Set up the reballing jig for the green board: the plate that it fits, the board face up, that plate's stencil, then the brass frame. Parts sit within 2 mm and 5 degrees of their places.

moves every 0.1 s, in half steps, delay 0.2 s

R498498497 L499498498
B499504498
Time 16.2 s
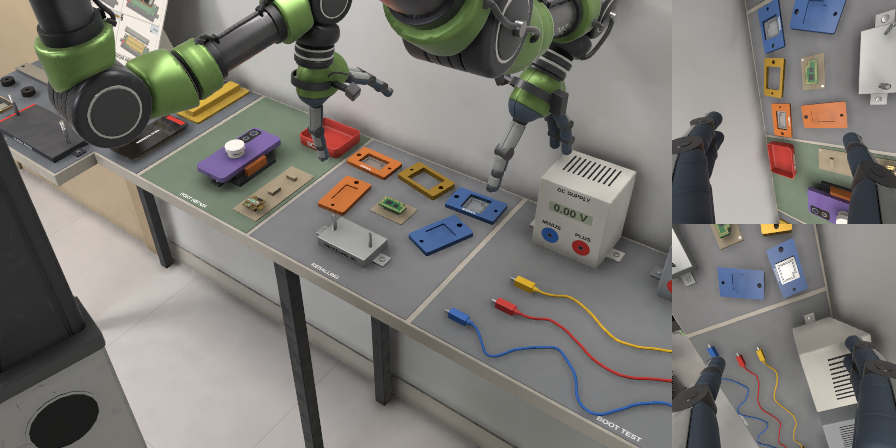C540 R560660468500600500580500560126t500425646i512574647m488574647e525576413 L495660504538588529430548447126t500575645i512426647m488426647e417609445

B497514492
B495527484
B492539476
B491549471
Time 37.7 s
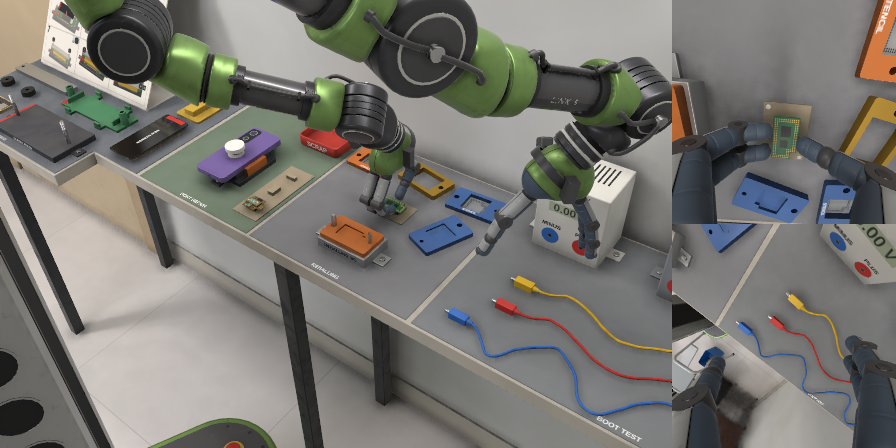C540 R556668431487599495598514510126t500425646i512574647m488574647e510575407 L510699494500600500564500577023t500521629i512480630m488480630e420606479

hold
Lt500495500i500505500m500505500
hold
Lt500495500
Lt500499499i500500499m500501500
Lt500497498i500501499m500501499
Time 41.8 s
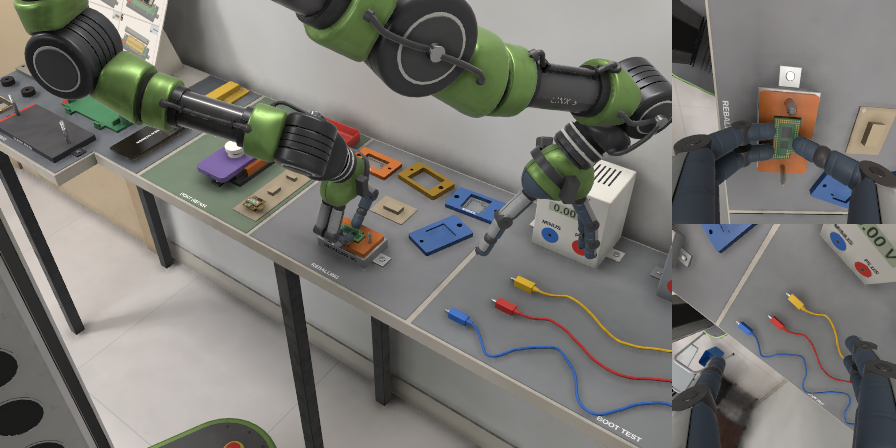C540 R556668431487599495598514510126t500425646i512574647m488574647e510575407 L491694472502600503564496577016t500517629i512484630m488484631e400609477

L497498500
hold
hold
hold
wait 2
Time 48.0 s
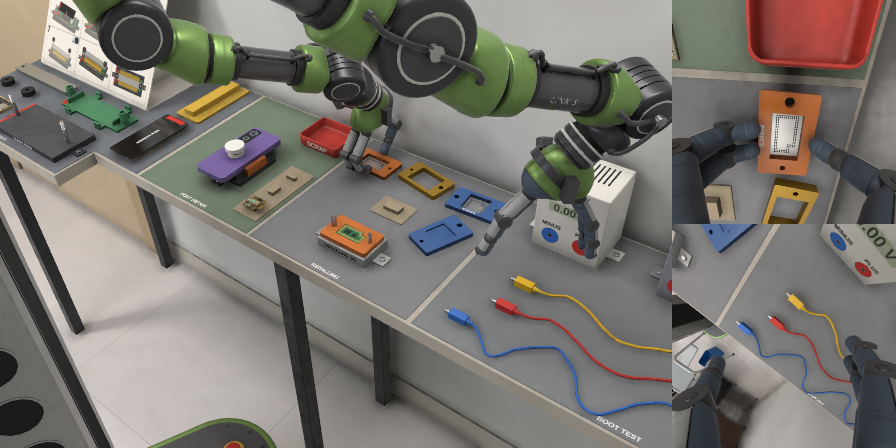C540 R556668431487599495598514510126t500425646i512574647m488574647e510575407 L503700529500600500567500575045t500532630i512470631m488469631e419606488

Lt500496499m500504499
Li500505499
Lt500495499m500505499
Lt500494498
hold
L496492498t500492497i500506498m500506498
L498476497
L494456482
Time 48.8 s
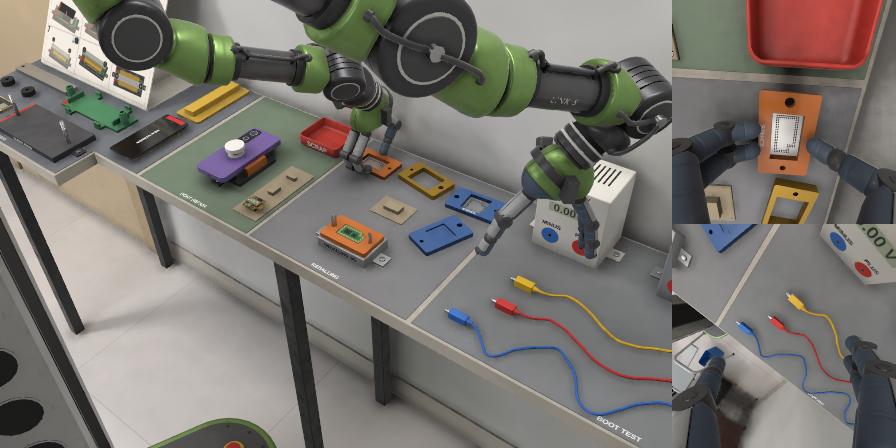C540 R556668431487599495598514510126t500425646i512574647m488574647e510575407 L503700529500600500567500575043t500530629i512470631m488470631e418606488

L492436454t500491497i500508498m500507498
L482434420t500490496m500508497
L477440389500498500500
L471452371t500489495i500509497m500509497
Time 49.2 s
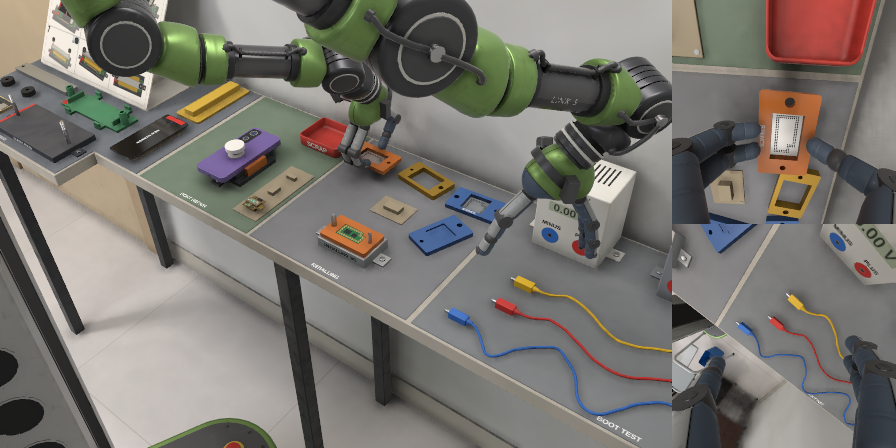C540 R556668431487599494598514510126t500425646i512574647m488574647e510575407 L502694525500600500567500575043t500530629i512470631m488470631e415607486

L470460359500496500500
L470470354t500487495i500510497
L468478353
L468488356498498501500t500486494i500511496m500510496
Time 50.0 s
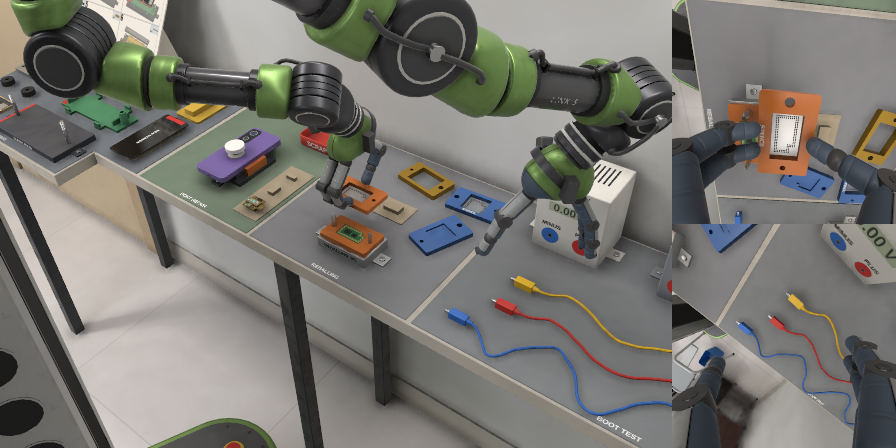C540 R556668431487599494598514510126t500425646i512574647m488574647e510575407 L494684483500600501565499576043t500530629i512470631m488470631e398609478

L491508460
L494508482t500483492i500514495m500513495
hold
hold
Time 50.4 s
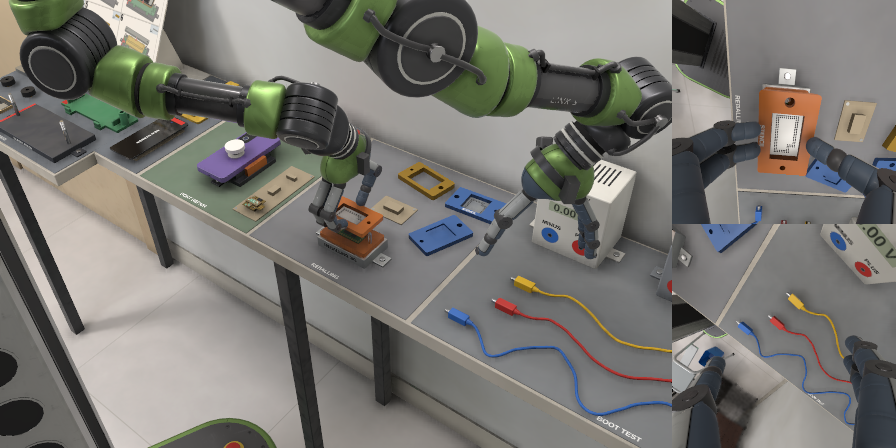C540 R556668431487599495598514510126t500425646i512574647m488574647e510575407 L492685472500600501565500576043t500530629i512470631m488470631e398609478

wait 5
L500500500
L500502500499498498500
L502506499
L500508500
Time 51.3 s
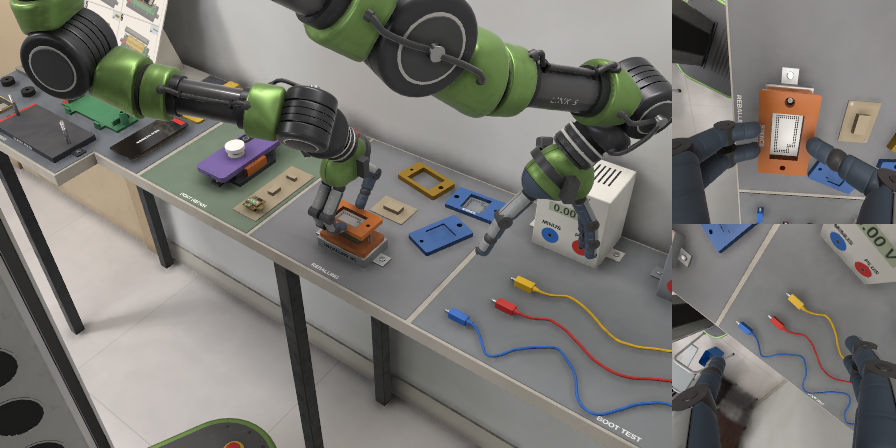C540 R556668431487599495598514510126t500425646i512574647m488574647e510575407 L491686471500600500565500576043t500530629i512470631m488470631e398609477

L500510500
L498512501
L497512500
L497512500
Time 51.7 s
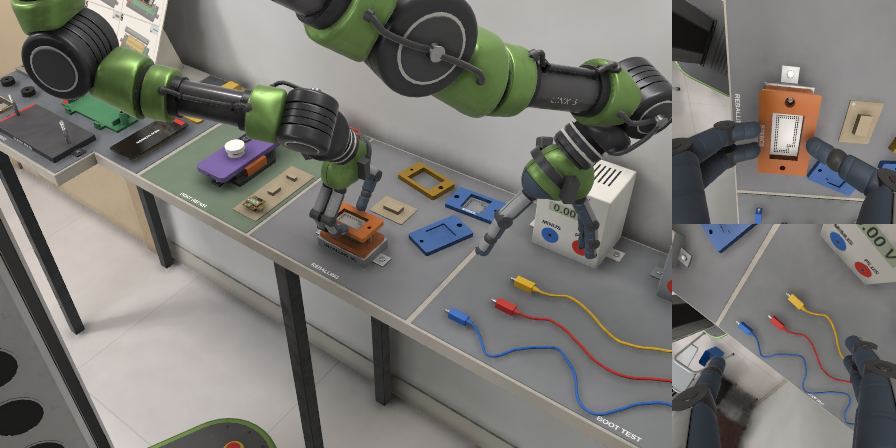C540 R556668431487599495598514510126t500425646i512574647m488574647e510575407 L492687471500600500564500577043t500530629i512470631m488470631e399609477

L497512500
L497512500
L497512500
L497512500
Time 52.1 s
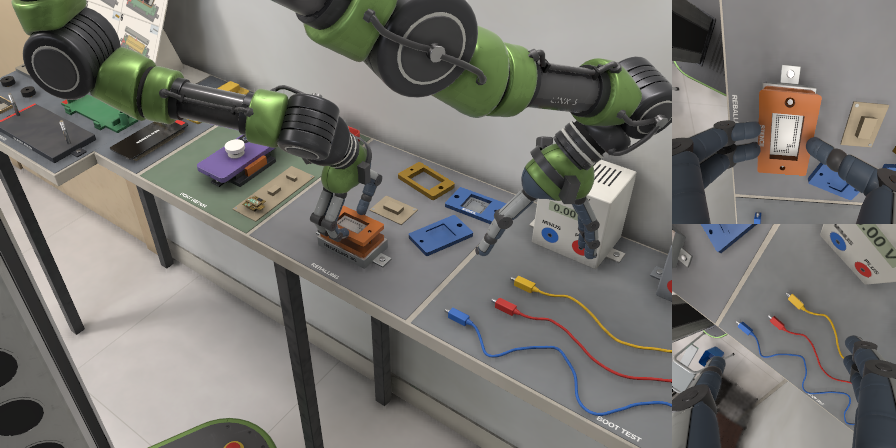C540 R556668431487599495598514510126t500425646i512574647m488574647e510575407 L492689471500600500564500577043t500530629i512470631m488470631e399609477

L499512498
L497514500
L497514500
L498512501
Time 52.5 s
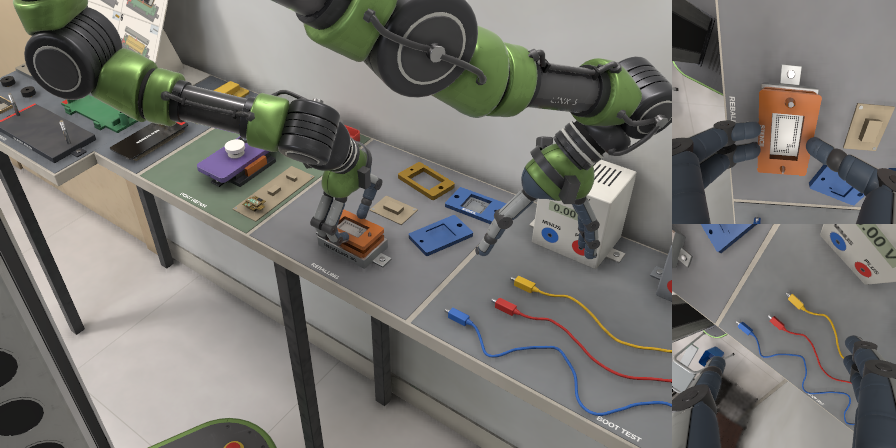C540 R556668431487599495598514510126t500425646i512574647m488574647e510575407 L492692471500600500564500577043t500530629i512470631m488470631e400609477

L498510501
L497498500
hold
hold
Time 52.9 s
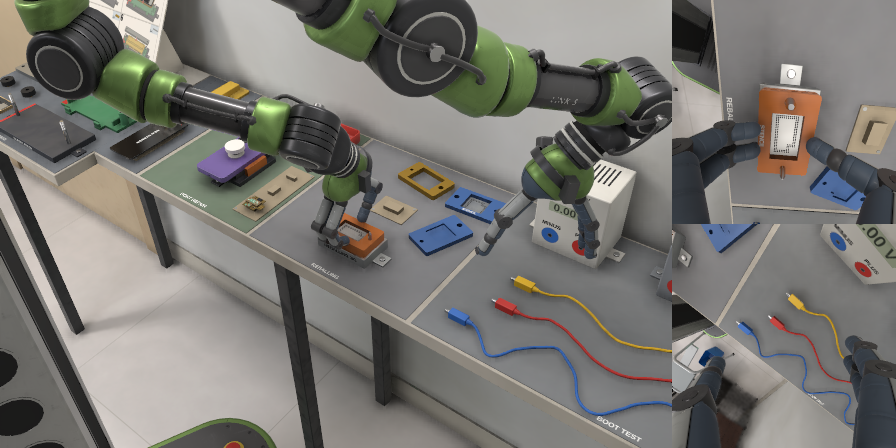C540 R556668431487599495598514510126t500425646i512574647m488574647e510575407 L492693471500600500564500577043t500530629i512470631m488470631e401609477

hold
hold
L497500500t500485493i500512496m500512496
Lt500493497i500506498m500506498
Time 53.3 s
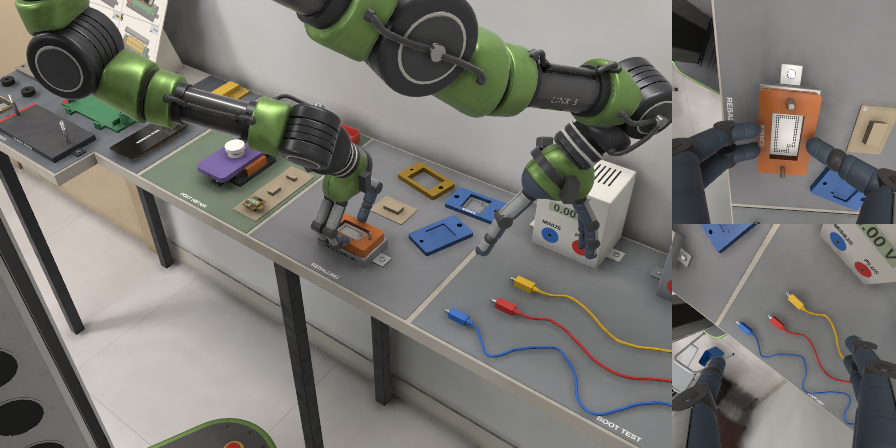C540 R556668431487599495598514510126t500425646i512574647m488574647e510575407 L492693471500600500564500577043t500530629i512470631m488470631e400609477

Lt500501500i500499500m500499500
L497496500t500502500i500498500m500498500
L498484501t500503502i500496502m500496502
L500466503t500505504i500495504m500495504
L508442514t500511513i500489513m500489513
L518426529498502501500t500515515i500488513m500488513
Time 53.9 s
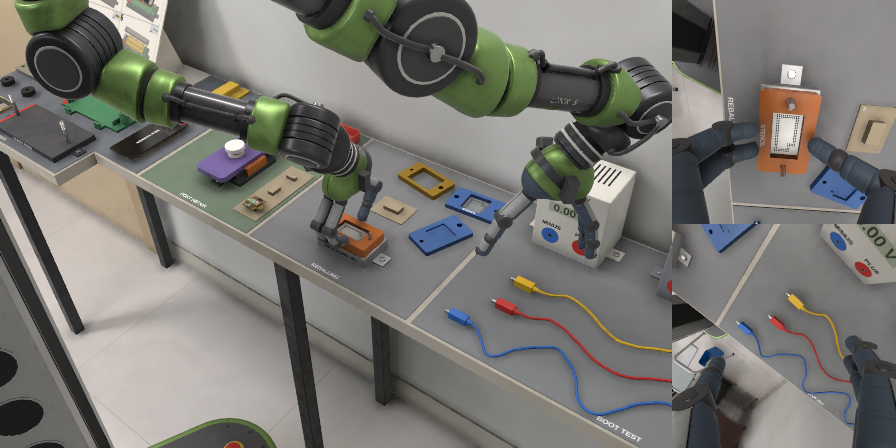C540 R556668431487599495598514510126t500425646i512574647m488574647e510575407 L492692471500600500564500577047t500532630i512468632m488468632e400609477

L540436560497508502500
L560458587495514506500t500507506i500494505m500494505
L575488609490522510500t500503502
L581508617489528513500m500498501
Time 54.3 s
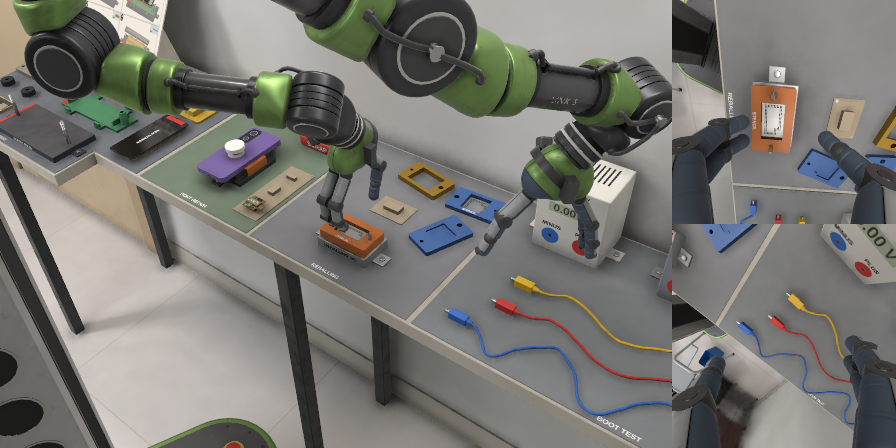C540 R556668431487599495598514510126t500425646i512574647m488574647e510575407 L496682477499600498566502576075t500547645i512455645m488455645e400609477

L578528612489528513500
L571540602491522509500
L554542582495514506500
L539536561497508502500
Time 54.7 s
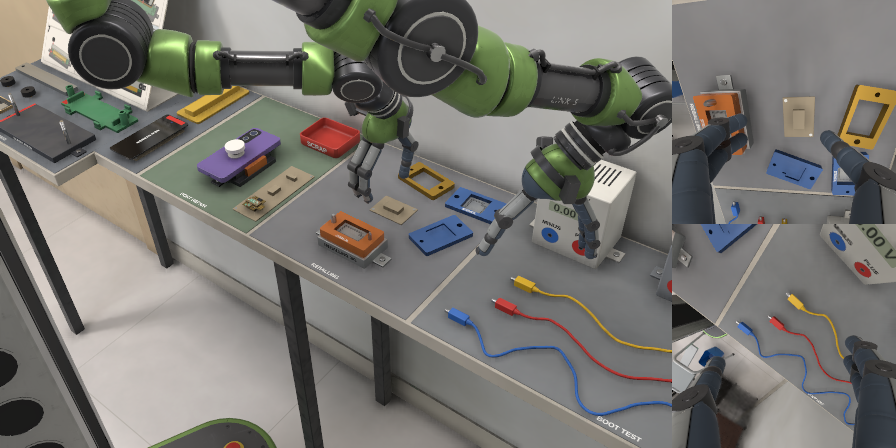C540 R556668431487599495598514510126t500425646i512574647m488574647e510575407 L508684494492599493575511565080t500549646i512452647m488452647e413607480

L522524538
L514514522
L505506511
hold
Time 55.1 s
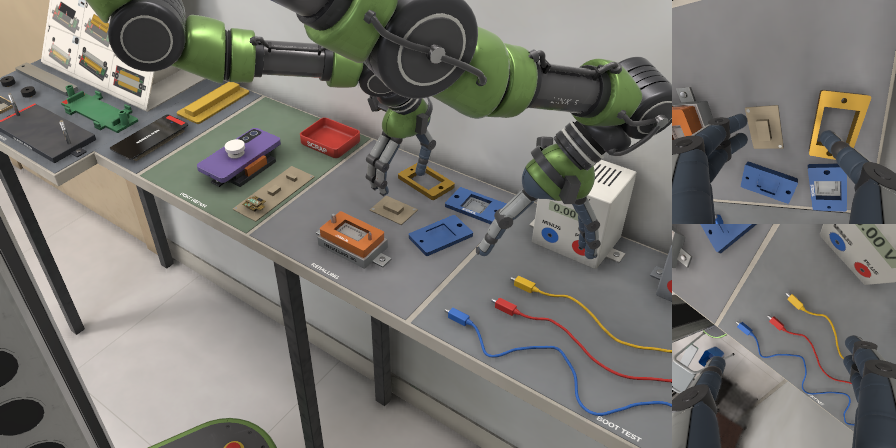C540 R556668431487599495598514510126t500425646i512574647m488574647e509575407 L515690503489599491578514561080t500549646i512452647m488452647e425604484

L500500503
hold
hold
hold
hold
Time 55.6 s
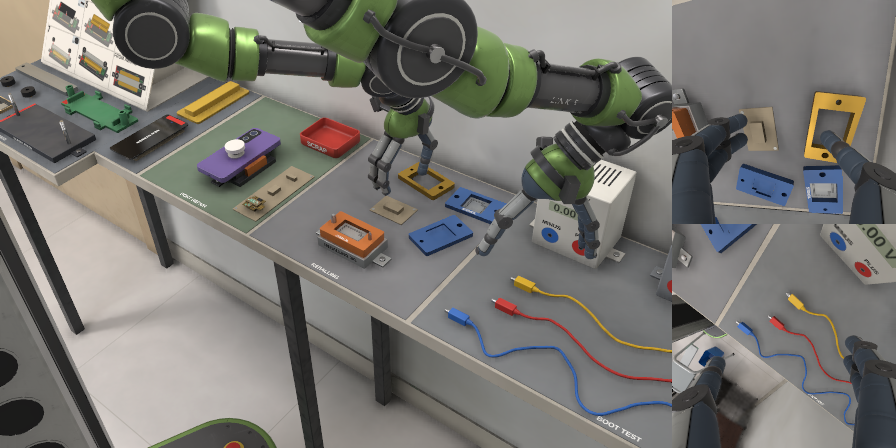C540 R556668431487599495598514510126t500425646i512574647m488574647e510575407 L515691504489599491578514561080t500549646i512452647m488452647e427603484

L510500503503500498500t500493496i500508494m500509494
L521502509505500494500t500489490i500512489m500512489
L539506516511500487500t500488487i500513486m500513486
L550510521514500482500t500495493i500505493m500504493
L547514521513500483500t500495493i500503495m500503495
L538512515511500487500t500497500i500501500m500501500
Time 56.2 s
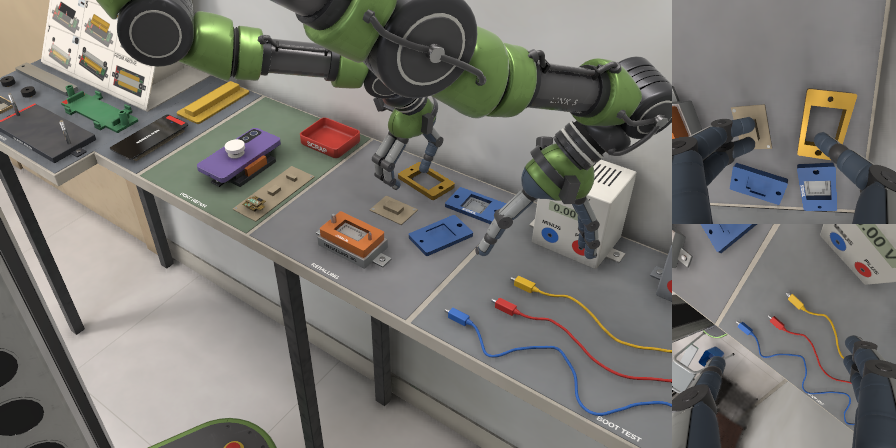C540 R556668431487599495598514510126t500425646i512574647m488574647e510575407 L518691506492599494578510562058t500539638i512464637m488464637e429602485

L524512510t500493499i500504499m500505499
L515508507t500498500i500501500m500501500
Lt500495498i500503499m500503499
Lt500493496i500505498m500504498
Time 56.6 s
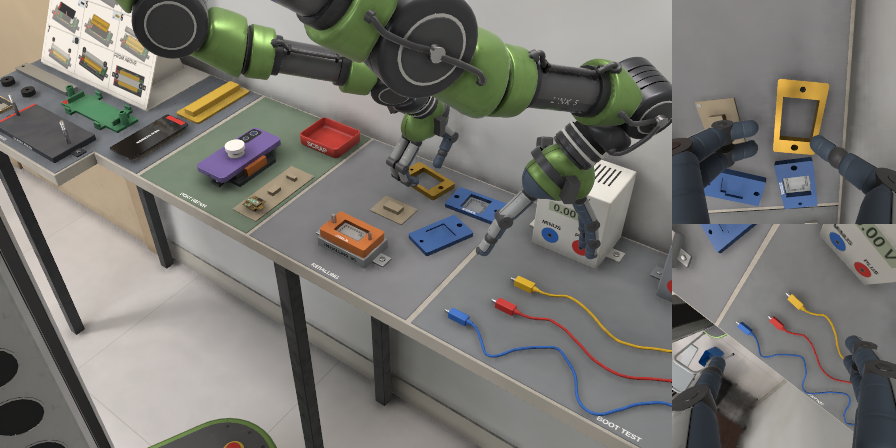C540 R556668431487599495598514510126t500425646i512574647m488574647e510575407 L525693508499600500578501562049t500534634i512467634m488467633e434600485

Lm500505498
Lt500504499i500497499m500497499
L497498500
Lt500507501
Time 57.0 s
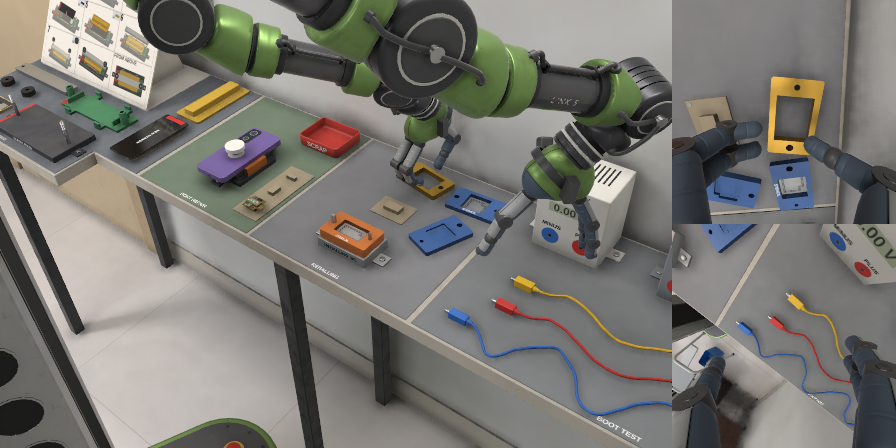C540 R556668431487599495598514510126t500425646i512574647m488574647e509575407 L526694509500600500578500562038t500527630i512472632m488472632e436599485

hold
hold
L501508504
L503518508499500498500
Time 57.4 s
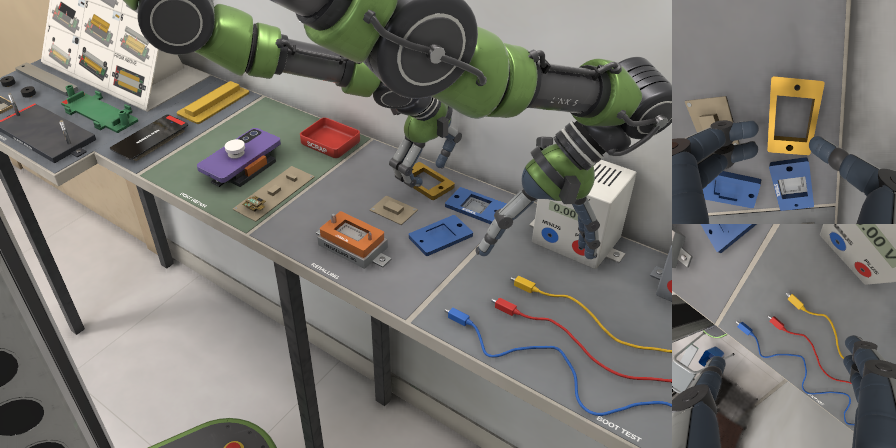C540 R556668431487599495598514510126t500425646i512574647m488574647e510575407 L526694509500600500578500562049t500534631i512467632m488467631e436599485

L504524509
L502526506
L501520504
L498514501
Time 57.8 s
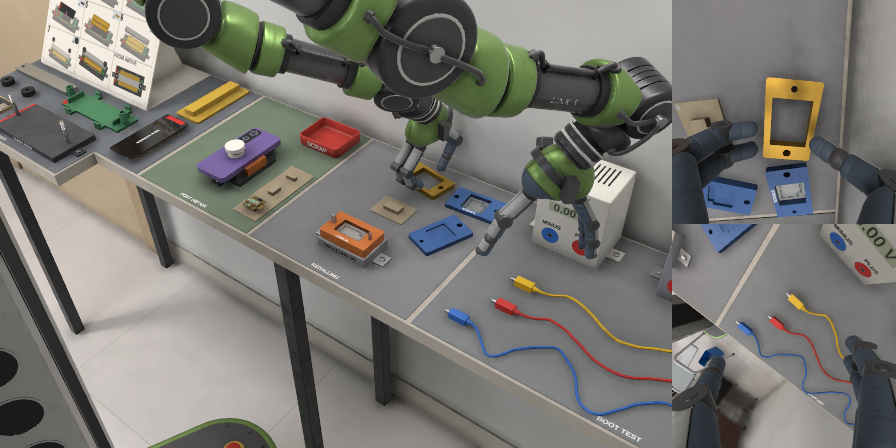C540 R556668431487599495598514510126t500425646i512574647m488574647e510575407 L527697510500600500578500562049t500534631i512467632m488467631e439597486

L497506500
hold
hold
hold
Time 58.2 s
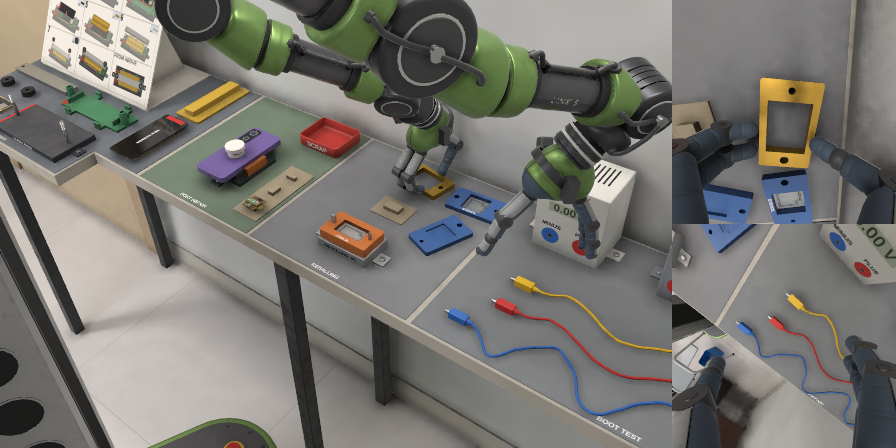C540 R556668431487599495598514510126t500425646i512574647m488574647e509575407 L528699510500600500578500562050t500534631i512467632m488467631e442595487

hold
Lt500495499i500505499m500505499
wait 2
Li500501499m500500499
Lt500496498i500503499m500503499
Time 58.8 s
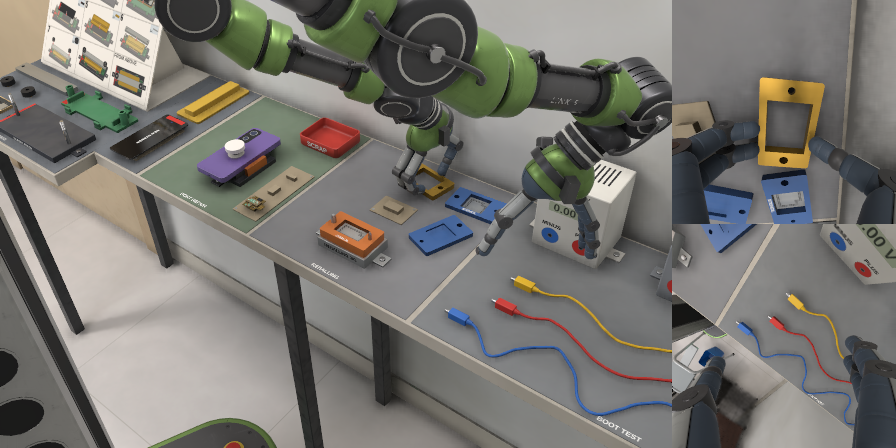C540 R556668431487599495598514510126t500425646i512574647m488574647e510575407 L528700510501600500578500562045t500532630i512469631m488470631e442595487

Lt500489495i500508497m500508497
Lt500482491i500514495m500514495
Lt500480489i500516494m500516494
hold
Lt500480490
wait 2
L497484500
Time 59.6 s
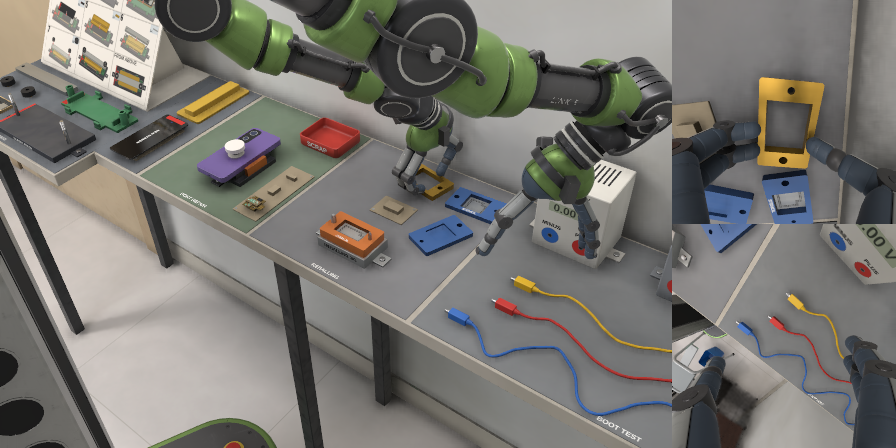C540 R556668431487599495598514510126t500425646i512574647m488574647e510575407 L527700510500600500578500562043t500530629i512470631m488470630e442595487

L494464499500496500500
L495434496500478500500
L489412491500452500500
L476412477500424500500
L464424467500404500500
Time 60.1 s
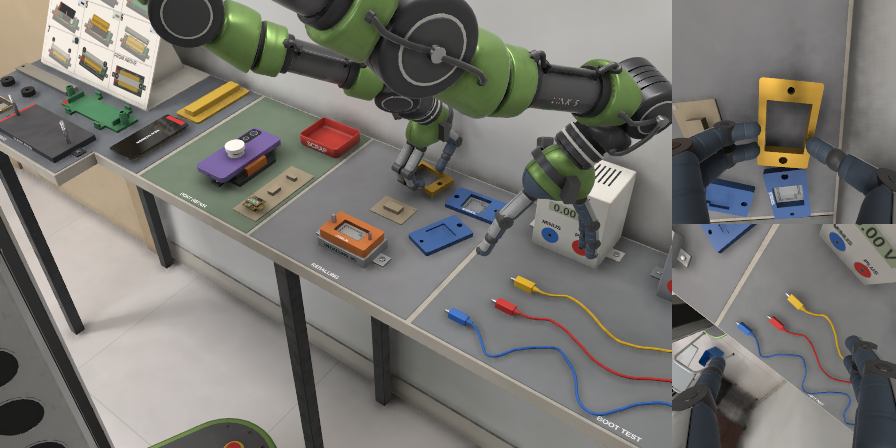C540 R556669431487599494598514510126t500425646i512574647m488574647e509575407 L527696510500600500576500564043t500530629i512470631m488470631e438598486

L458450461500392500500
L456470460500388500500
L460486462501386502500
L462494464501384502500
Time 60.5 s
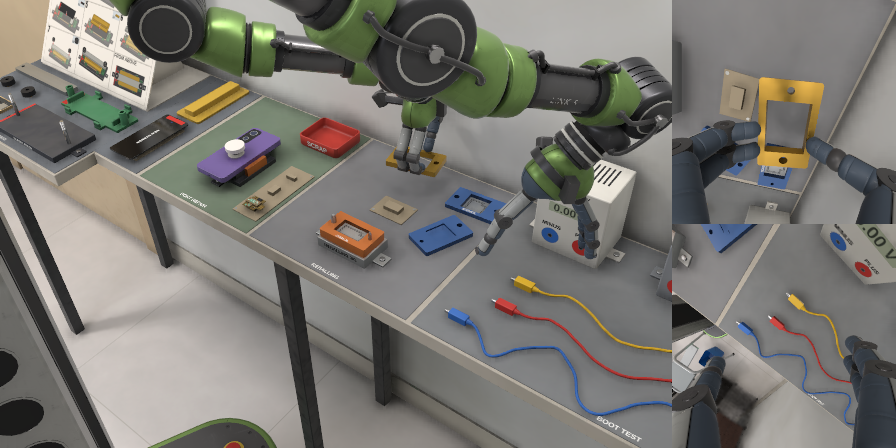C540 R556668431487599495598514510126t500425646i512574647m488574647e509575407 L523684506500600499541501591043t500530629i512470631m488470631e433601482

L464496467501384502500
L465496468501384502500
L465498468501384502500
L466498470500384503500
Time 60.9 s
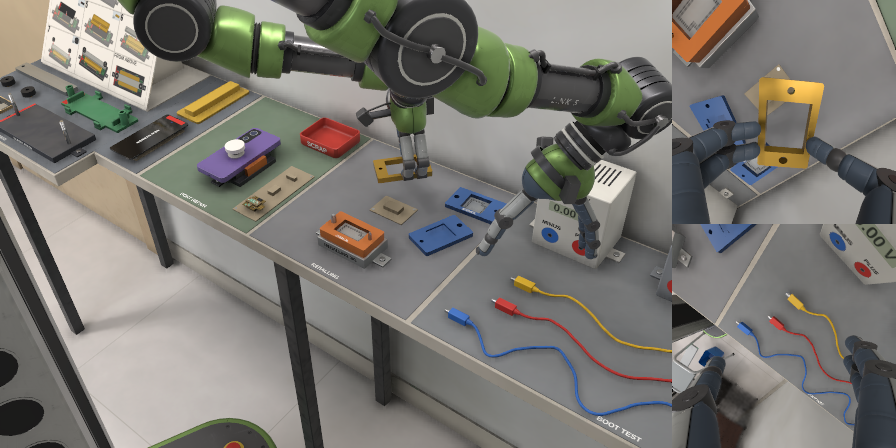C540 R556668431487599495598514510126t500425646i512574647m488574647e510575407 L517683500501600499480501598043t500530629i512470631m488470631e438598480

L466498470500384503500
L466496470500384503500
L473496470500384503500
L481498470500384503500
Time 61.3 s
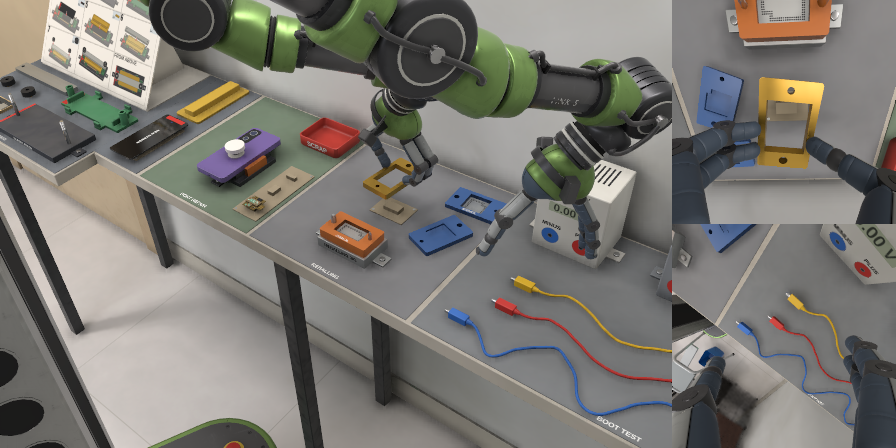C540 R556668431487599495598514510126t500425646i512574647m488574647e509575407 L512683495502600500426501568043t500530629i512470631m488470631e443595480

L485498469498386501500
L480498465498386501500
L461496459498386494500
L436492452499388488500
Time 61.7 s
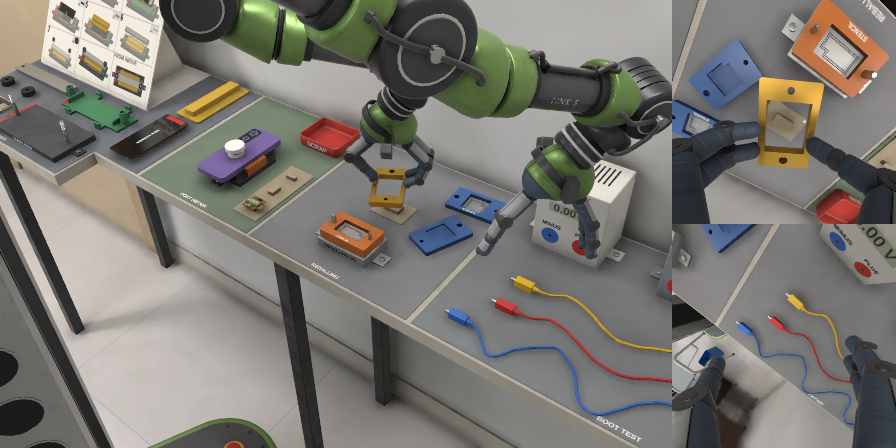C540 R556668431487599495598514510126t500425646i512574647m488574647e509575407 L509683490501600501401501511043t500530629i512470631m488470631e446593482

L416494445498394494500
L410498439495400503500
L419502442494422509500
L438506451493446507500
